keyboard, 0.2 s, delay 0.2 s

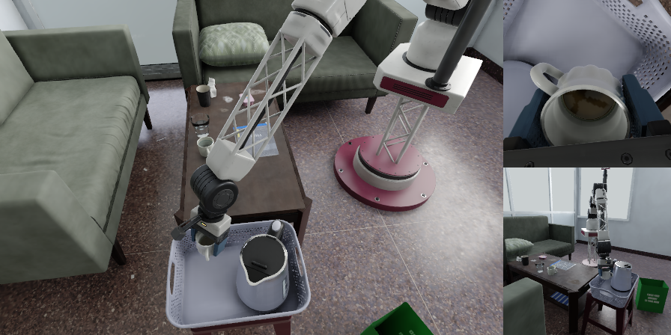R -131 714 384, -17 95 -25, -83 0 56, 67. Camera 872, -1 73 68, 100 1 0

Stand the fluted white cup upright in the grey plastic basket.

> d1 f1 x10
